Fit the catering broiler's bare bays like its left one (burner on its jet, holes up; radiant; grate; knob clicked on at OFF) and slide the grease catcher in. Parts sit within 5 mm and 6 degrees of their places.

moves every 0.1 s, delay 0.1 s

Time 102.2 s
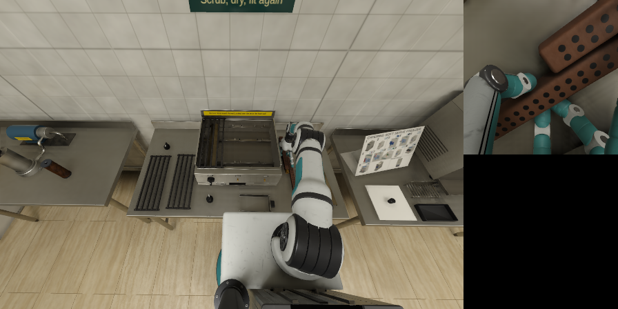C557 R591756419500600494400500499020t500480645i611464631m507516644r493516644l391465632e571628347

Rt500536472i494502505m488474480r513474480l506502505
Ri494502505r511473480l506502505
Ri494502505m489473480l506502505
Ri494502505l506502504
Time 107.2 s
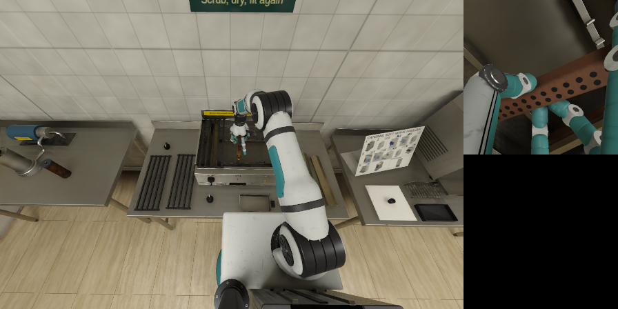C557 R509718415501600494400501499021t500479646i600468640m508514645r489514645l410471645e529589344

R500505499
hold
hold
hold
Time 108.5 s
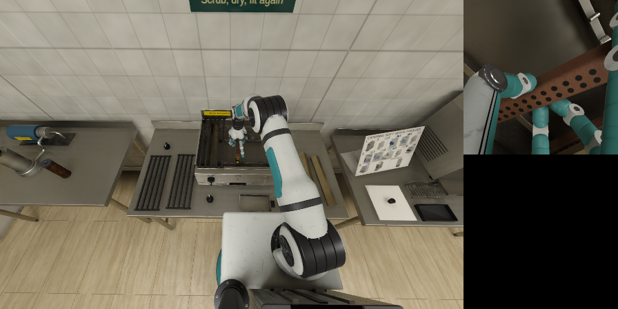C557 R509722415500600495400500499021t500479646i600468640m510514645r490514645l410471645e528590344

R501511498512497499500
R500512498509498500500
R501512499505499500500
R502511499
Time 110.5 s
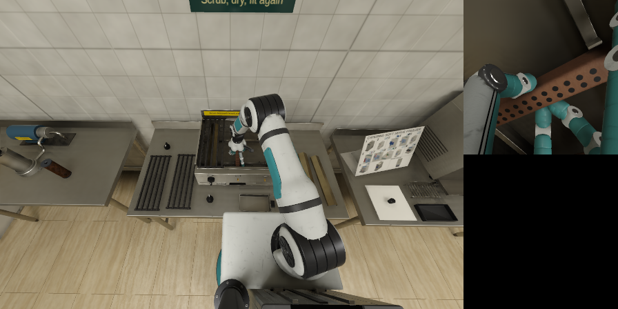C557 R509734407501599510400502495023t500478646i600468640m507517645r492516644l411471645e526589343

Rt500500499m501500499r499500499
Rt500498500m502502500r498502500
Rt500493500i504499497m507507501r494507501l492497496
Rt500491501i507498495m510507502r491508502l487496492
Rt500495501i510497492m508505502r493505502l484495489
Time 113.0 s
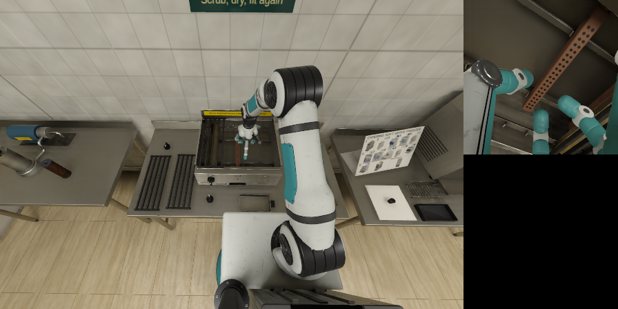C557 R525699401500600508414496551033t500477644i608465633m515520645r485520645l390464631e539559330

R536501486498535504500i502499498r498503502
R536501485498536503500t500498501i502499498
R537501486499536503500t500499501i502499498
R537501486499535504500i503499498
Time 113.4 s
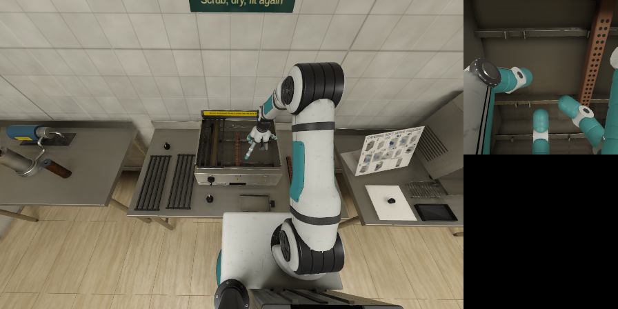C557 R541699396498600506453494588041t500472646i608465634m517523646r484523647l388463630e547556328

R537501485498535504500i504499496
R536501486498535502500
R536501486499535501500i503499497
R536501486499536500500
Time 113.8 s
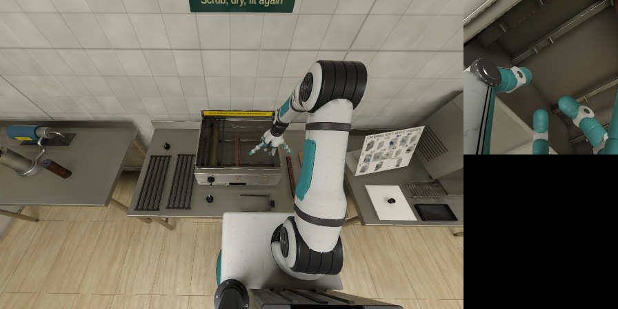C557 R557700390496600505506495600041t500471647i611464631m517523646r483523647l388463630e556555327

R536501486498536500500
R536501486498536500500
R536501486498535500500
R535501486498535500500
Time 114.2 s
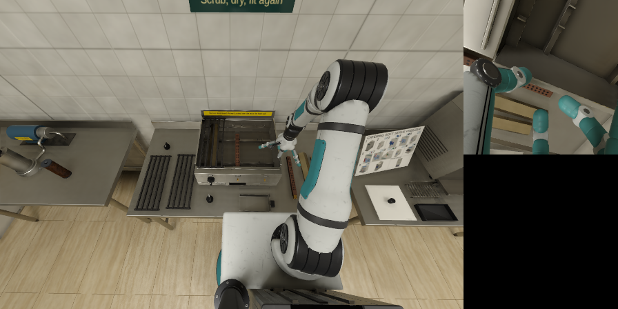C557 R573701385498600504558497582041t500471647i612463629m517523646r483523647l388463630e564554325

R535502486498536500500
R534503486498536500500
R532504487498536500500
R528507489499536500500
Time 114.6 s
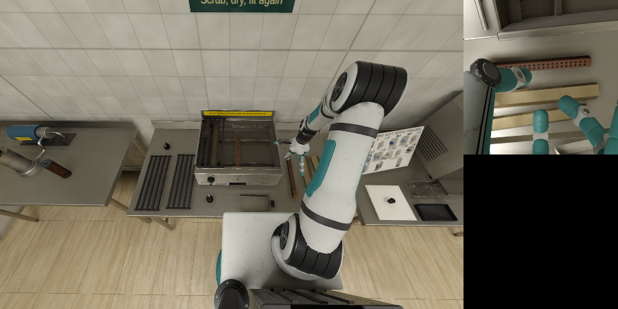C557 R588703379499600502592500539041t500471647i612463629m517523646r483523647l388463630e571555324

R523514491499533499500
R520532492499520499500
R517550493
R510559495500501500500
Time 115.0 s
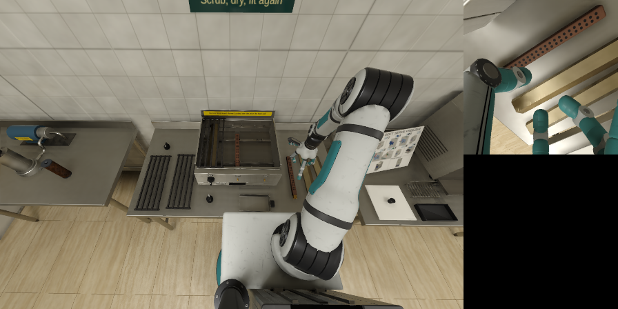C557 R598713376500600500600500501041t500471647i612463629m517523646r483523647l388463630e579565330

R503558498
R500547499
R499532499
R500515499
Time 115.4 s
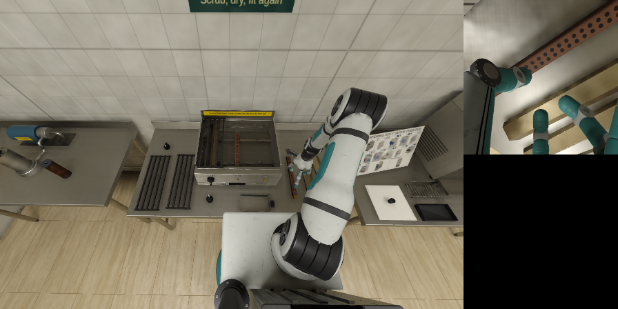C557 R600737375500600500600500501041t500471647i612463629m517523646r484523647l388463630e583582337

R500503499
hold
hold
hold
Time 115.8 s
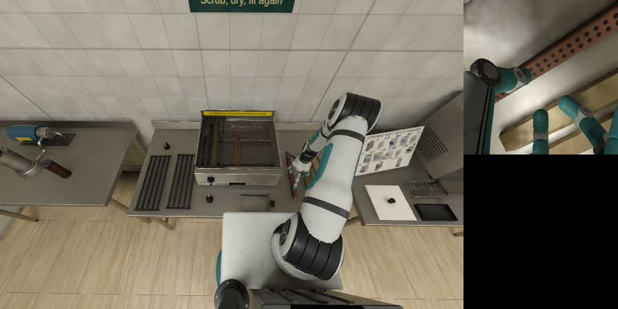C557 R600739375500600500600500501041t500471647i612463629m517523646r483523647l388463630e583583337

hold
R499499499
hold
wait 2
R498509501500502500500
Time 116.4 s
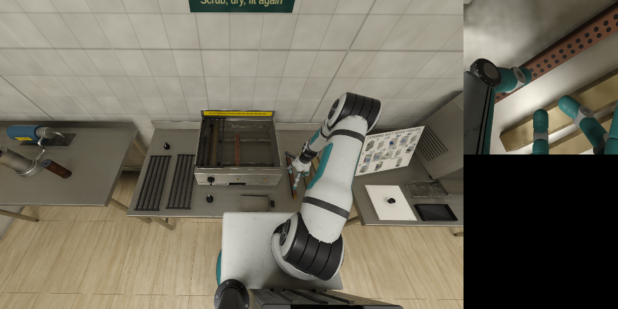C557 R600739375500600500600500501041t500471647i612463629m517523646r483523647l388463630e583583337

R496518503500503500500
R497520503
R499518501
R500518499
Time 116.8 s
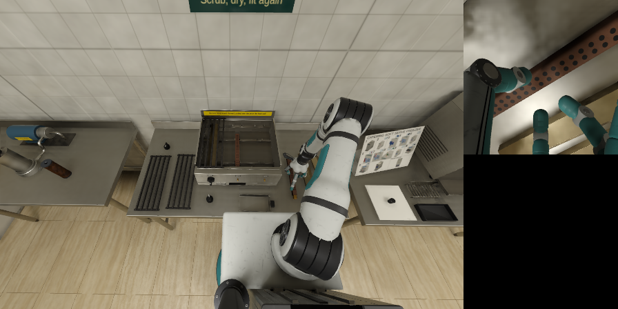C557 R599747376500600500600500499041t500471647i612463629m517523646r483523647l388463630e583590340

R500517499
R500515500
R499513499t500502500m500499500r501498500
R500508499t500505500m498496500r503495500
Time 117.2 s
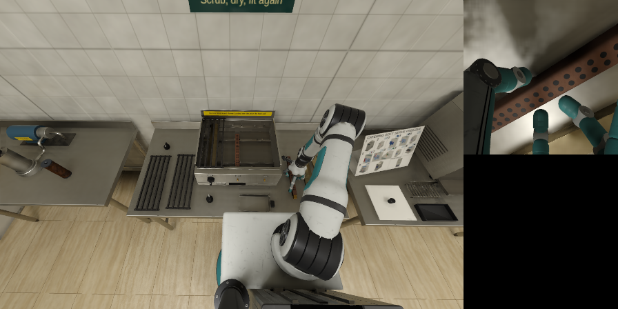C557 R599755376500600500600500499041t500472647i612463629m517523646r484523647l388463630e584597342

R500503499t500509500m496493500r505493500
R500500499t500510500m494492500r506491500
Rt500511500m493491500r507491500
Rt500502499m498498500r501498499
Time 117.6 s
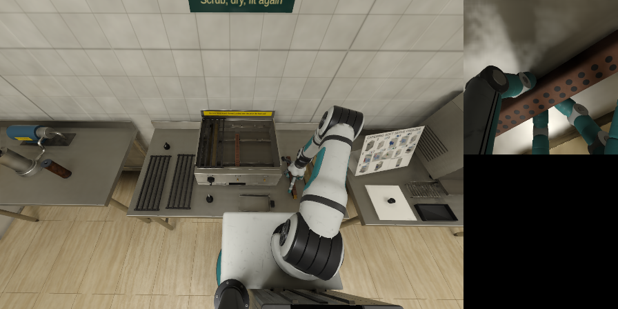C557 R599756376500600500600500499026t500479649i612463629m512517647r488517648l388463630e584598342

Rt500517489i498501502m493490492r508488490l500501500
R500501499t500531477i494502505m486479482r515477480l503501503
Rt500538467m482473475r519471473l506502505
R500496499t500536469i494502505m485473477r516471475l507502505
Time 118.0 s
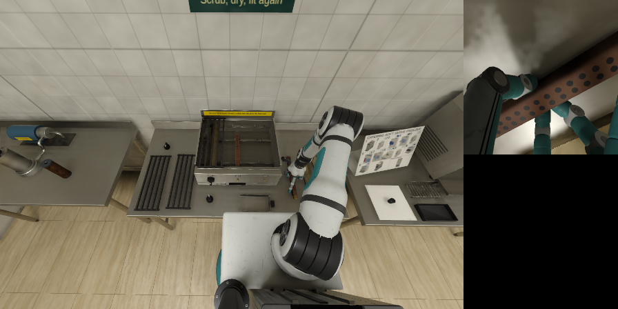C557 R598756376500600500600500499021t500481646i608465633m508516645r492516645l392465634e584598342

R500483499t500536470i494502505m487472479r515470476l506502505
R499467500i494502505m488472479r514469477l506502504
R496450503i494502504m489471479r513469477l506502504
R491438507i494502504
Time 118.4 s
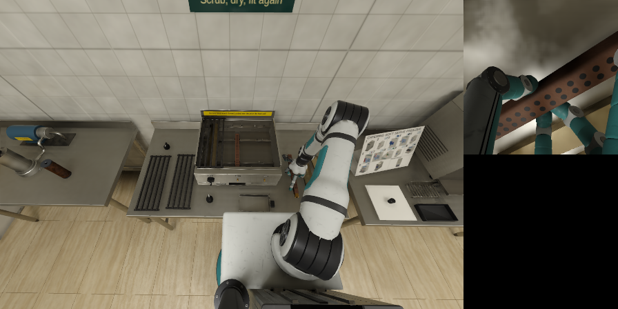C557 R598744376500600500600500499020t500481646i601467639m507516644r493516645l400468640e582587339

R484435513i493502504r512468476l505502503
R478438517i493502504m489471479l505502503
R474441520
R473443522i495502503m490471479r511468476l504501502
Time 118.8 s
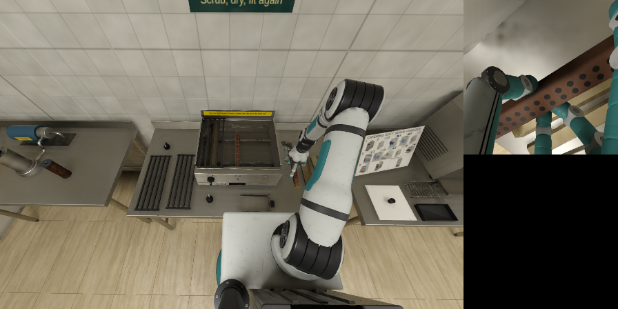C557 R589717384500600500600500499020t500481646i594469643m508516644r493516645l406470643e572567333

R470446524
R468450526i497501501m491470480r510468477l503501501
R462466531500499501500
R456487536m492470480l503501501
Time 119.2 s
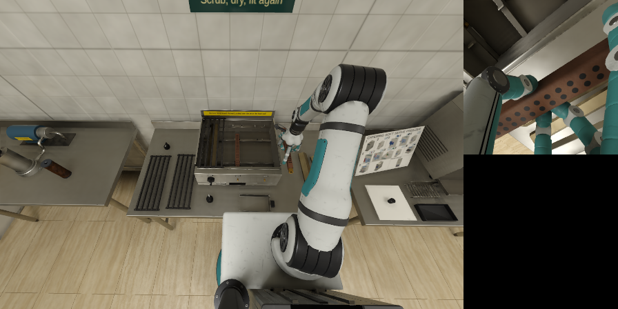C557 R574697396500600500600500499020t500481646i590471645m508516645r492516645l409471644e562558329

R455511536500499500500
R458528534m493470480r509468477
R462538531
R467540527r508467478
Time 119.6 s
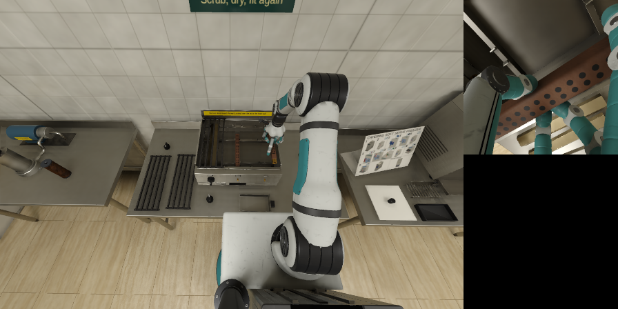C557 R555708410501600499600499500020t500481646i590471645m508516645r493516645l411471645e552572339

R478536516
R490529507m494471481r507467478
R499515501
R502503499
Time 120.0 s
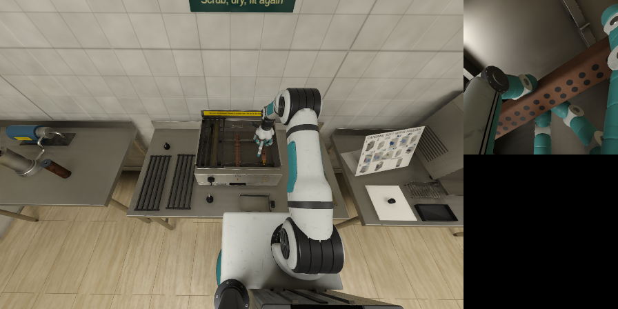C557 R548722415501600499600499500020t500481646i590471645m508515645r492515645l411471645e549584345

Rm495471481r506467478
R501498499
hold
Rm496470481r505467478
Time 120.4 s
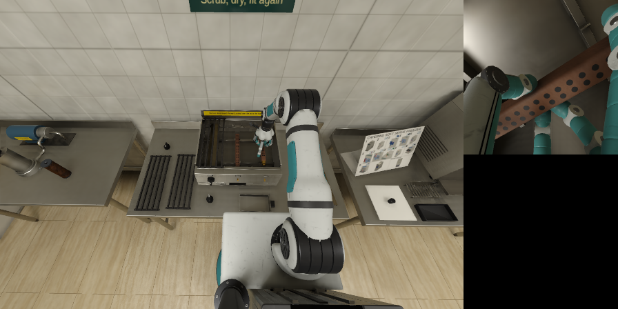C557 R549722415500600500600500500020t500480646i590471645m508515645r492515645l411471645e549584345

hold
R502497499m497470482r504467479
hold
hold
Rt500538469m498470482r503467479
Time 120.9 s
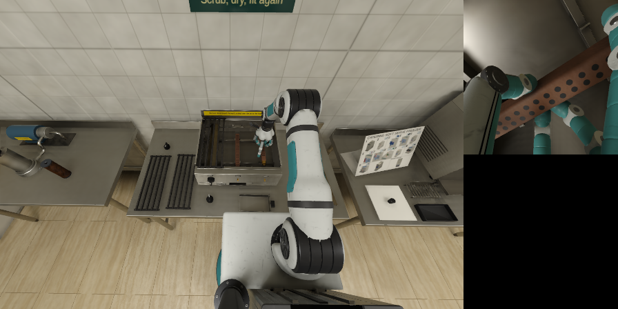C557 R549722415500600500600500500020t500480646i590471645m508515645r492515645l411471645e549584345

hold
R501503499501499501500
R501513499502499502500m500470482r502467479
R501520499
R501519499501500501500
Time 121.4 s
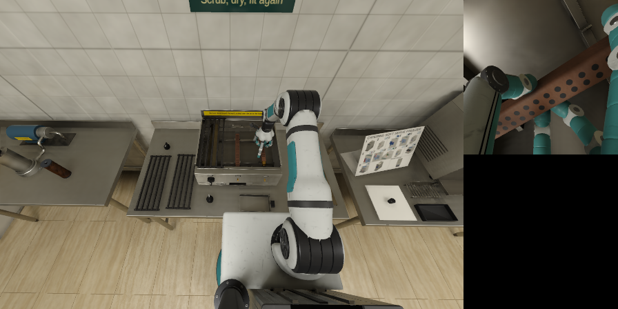C557 R549726415499600501600501501020t500480646i590471645m509515645r492515645l411471645e550588346

R501517498
R501515498m501470483r501467480
R501511495
R500504491
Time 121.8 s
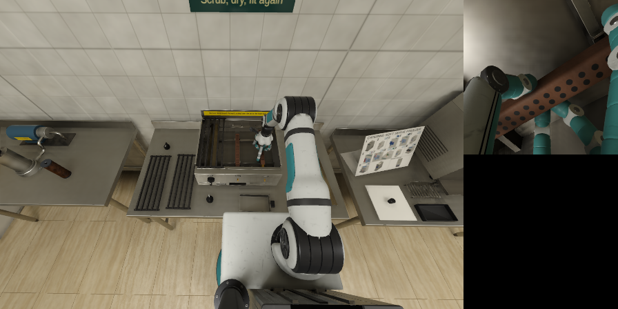C557 R549735415498600502600502501020t500480646i590471645m509515645r492515645l411471645e550594348

R500499487m502470483r500466480
R500499486
R501499486
R501499486
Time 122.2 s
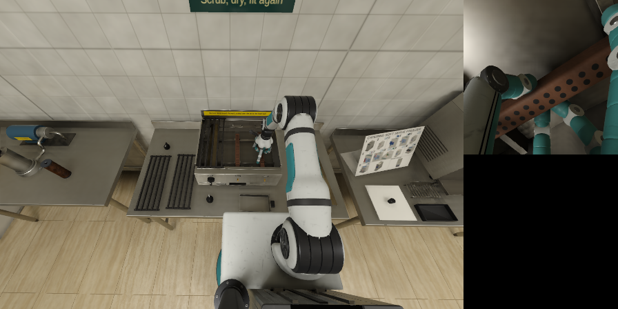C557 R549735411498600502600502501020t500480646i590471645m509515645r492515645l411471645e550591347

R501500489t500522487m498484492r503482491
R500500496t500501500m499500500r500500501
Rt500499500m500501500r499500500
Rm501500500r499500500
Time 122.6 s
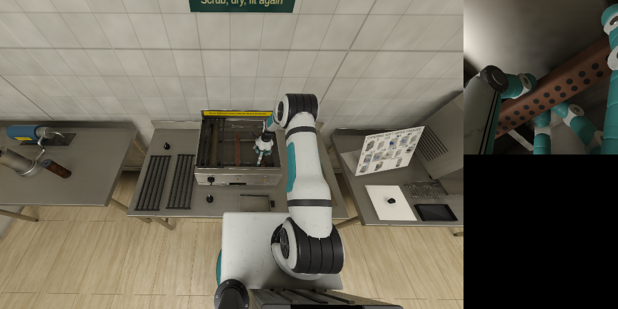C557 R549735408498600502600502501023t500478647i590471645m508516645r492516646l411471645e550590347

Rt500500499m502500499r498500499
Rt500500499
Rt500496500i502500499m504503500r496503500l498499499
Rt500491500i511496494m508507501r491508500l489496494
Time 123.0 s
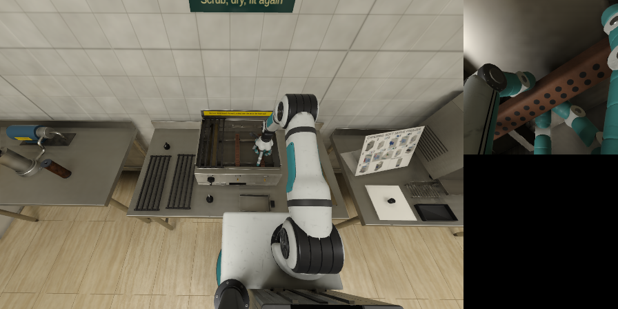C557 R549736408498600502600502501026t500477646i590471645m510518645r491518646l411471645e550590347

Rt500492500i516495491m509508501r490509500l484495491
Rt500497500i513496492m505505501r494505501l484495490
R501497500i512496491m502502501r498501501l488496491
R501486500i508497493m500500501l491497493
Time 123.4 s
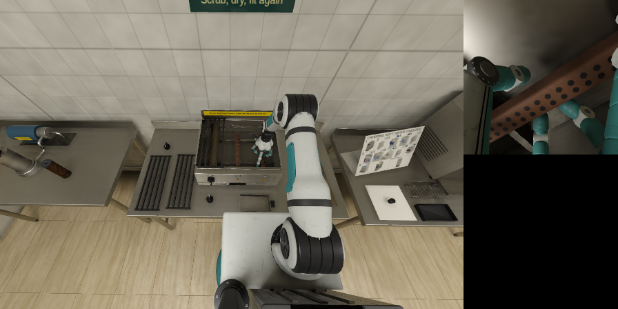C557 R549736408498600502600502501045t500470646i604466636m518525646r482525646l395466636e550590347

R501472499i506498494l494498495
R501456499i503499497
R501446499i502499498
R501442499
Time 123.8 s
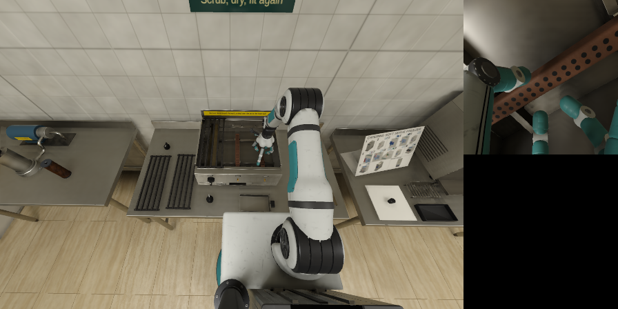C557 R549721408498600502600502501044t500470646i611464630m518524647r482524646l388463630e550576342

R501444499
R501456499
R501471499
R501485499
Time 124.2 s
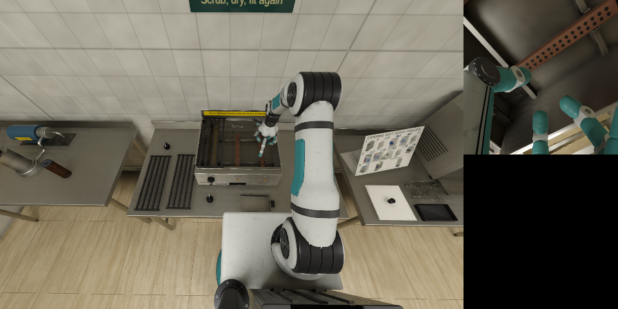C557 R549700408498600502600502501044t500470646i612463629m518524647r482524646l387463629e550564335

hold
hold
hold
R509489496t500498500m501501500r499502500
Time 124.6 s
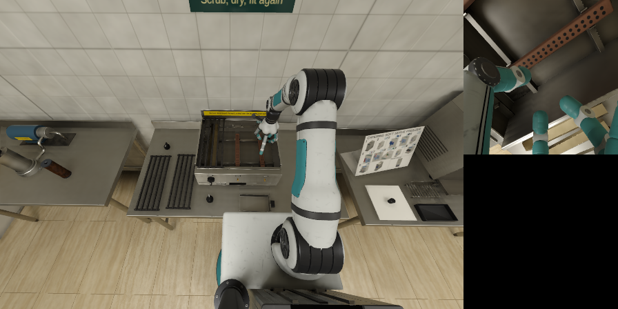C557 R549698408498600502600502501044t500470646i612463629m518524647r482524646l387463629e550563334

R519481492t500494500m503504500r497505500
R537489484t500491500m505507500r495507500
R553503477t500490500m507509500r494509500
R561512476499500499500t500489500m507510500r493509500
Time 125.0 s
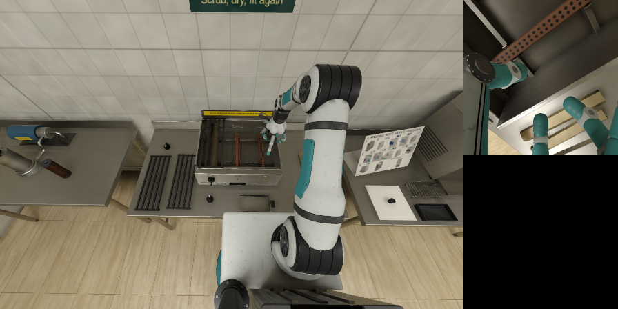C557 R564694402498600502600502501060t500461647i612463629m522530647r478531646l388463630e558559330

R560516476t500489500m507510500r493509500
R556522476t500489500m507509500r493509500
R554528477t500489500m507509500r493510500
R550536478t500491500m506508500
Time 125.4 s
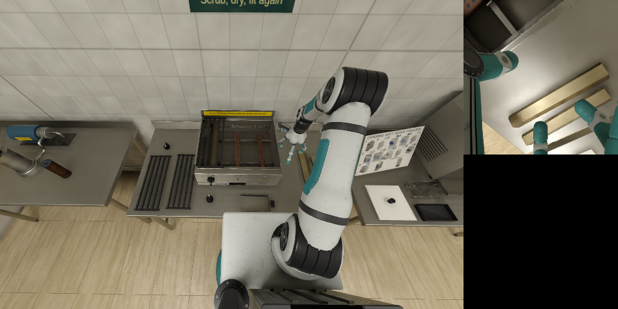C557 R589704393498600501600502501088t500448647i612463629m530542647r470541647l388463630e571563330

R547541480
R544544482500500499500t500498500r498503500
R542545482
R541545482500500499500
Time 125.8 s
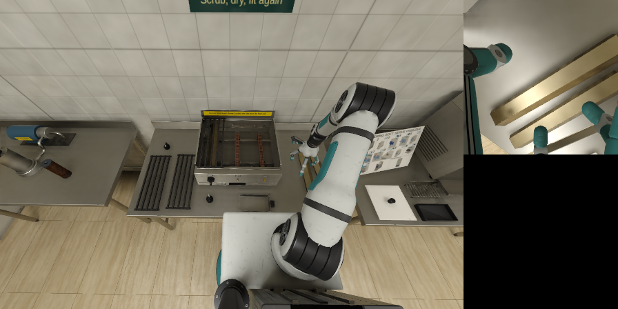C557 R609724385499600501600501501099t500443647i612463629m534547647r466546647l388463630e585576333

R539543483
R531534487500500499500
R521522490
R510510494
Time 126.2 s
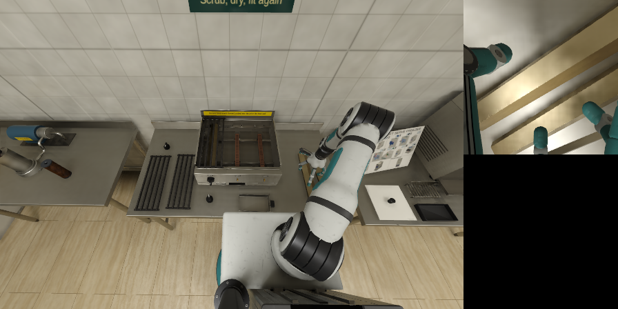C557 R623740379499600500600501501099t500443647i612463629m534547647r466547647l388463630e595590334

R502502498
R500499500500500499500
hold
R499499499
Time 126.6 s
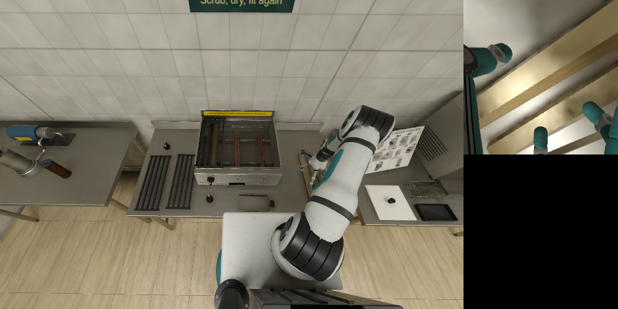C557 R624740379500600500600500501100t500443647i612463629m534547647r466547647l388463630e595591334

R499500499
R499508499
R498517498
R498519498
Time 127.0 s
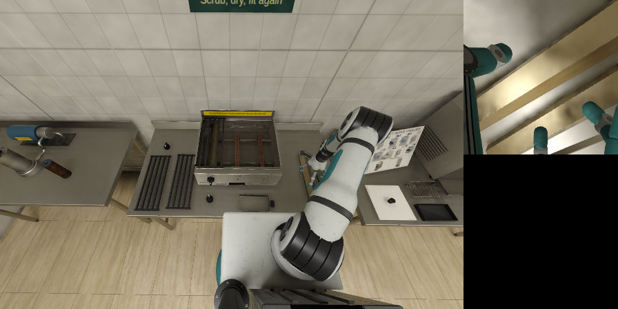C557 R624744379500600500600500501100t500443647i612463629m534547647r466547647l388463630e596594335

R499518499
R500516499
R500516499
R500515499
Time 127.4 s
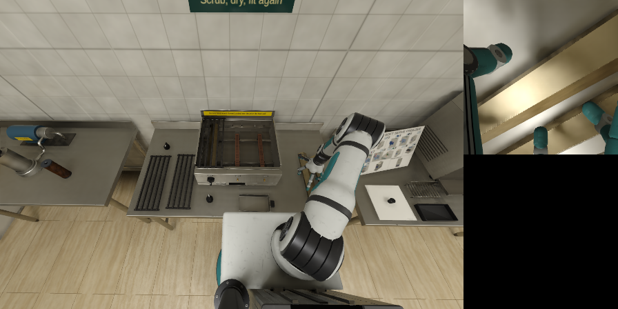C557 R624752379500600500600500501100t500443647i612463629m534547647r466547647l388463630e596601336

R499513499t500502500m499499500r501499500
R499507499t500505500m497496500r503496500
R499503499t500509500m495493500r505493500
Rt500510500m493491500r507491500
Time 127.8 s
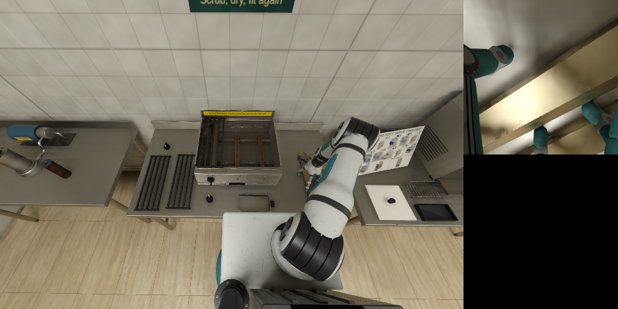C557 R624756379500600500600500501093t500447647i612463629m532544647r467544647l388463630e597605336

Rt500511500m493490500r507490500
Rt500511500m493490500r507490500
Rt500512500m498497500r502497500
Rt500511500m501502500r499502500
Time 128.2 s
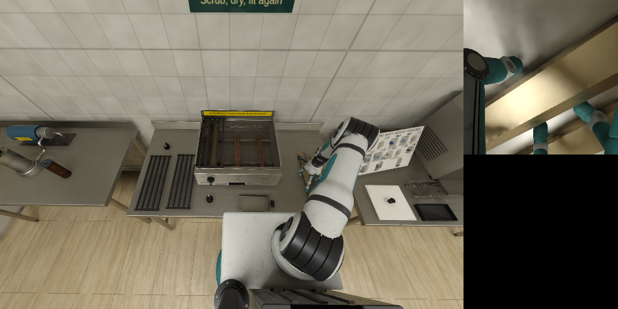C557 R624756379500600500600500501070t500461647i612463629m526536647r473536647l388463630e596605336

Rt500513495i498501502m492489496r508489496l501500501
Rt500527485i495502505m482474489r518475489l504501503
Rt500535476i494502505m476466481r524466482l507502506
Ri494502505m480469484r519470484l506502505
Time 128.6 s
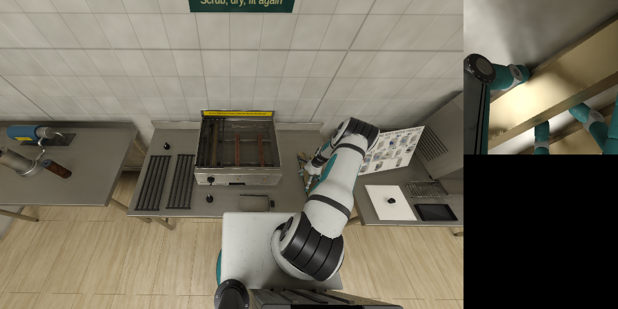C557 R624756379500600500600500501057t500468645i609465633m520533645r481533645l391464633e596605336

Rt500536476i494502505m484469484r514470485l506502505
Ri494502505m488469485r512469485l506502505
Ri494502504l506502504
Ri494502504m489468485r511468485l506502504
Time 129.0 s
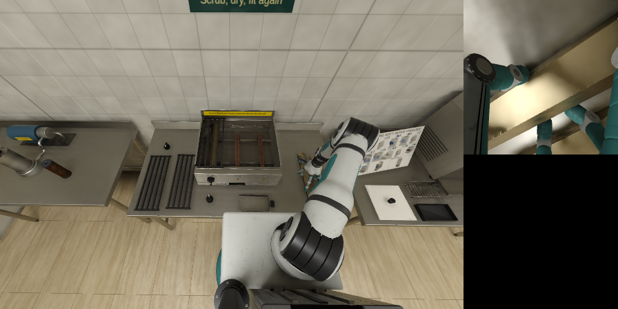C557 R624756379500600500600500501056t500468645i602466638m518533645r482533645l398466638e597605336

hold
R500497499i494503504m490467485r509467485l506503504
R498486499
R495470501i494503504m491466484r508466484
R485456505t500536476i494504504m492466484r508466485l505503503
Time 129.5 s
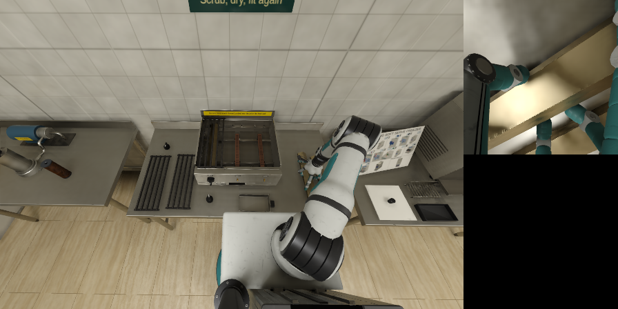C557 R622751379500600500600500501056t500468645i599466640m518533645r481533645l401466640e595599336

R473447509
R464447512t500536477i494504504m494465485r507466485l505504503
R458451514
R456454514m495465485r506466485l505505503
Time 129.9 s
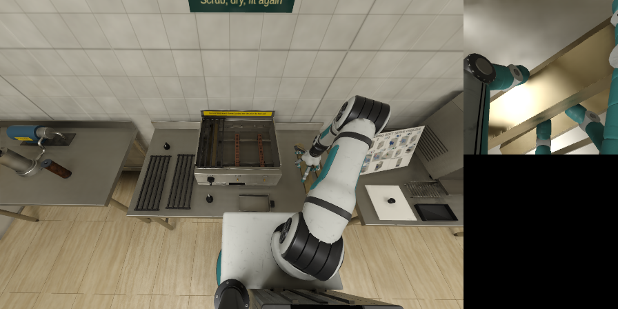C557 R608729384500600500600500501056t500468645i598466640m519532645r481533645l404466641e585580335

R456454514r505465485l506505504
R456454514
R456454514m496465485r503465486
R455456515
